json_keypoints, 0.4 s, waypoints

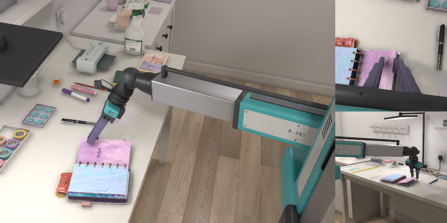R 205 852 48, -29 43 -85, 95 20 -23, 36. Camera -737 460 962, 78 11 -61, 20 -98 9
{"arm": {"points": [240.5, 800.2, 150.1, 178.8, 846.2, 53.9, 232.2, 857.3, 41.2]}}

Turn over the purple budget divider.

{"arm": {"points": [239.6, 799.9, 197.4, 165.5, 843.4, 109.0, 216.8, 854.2, 89.1]}}
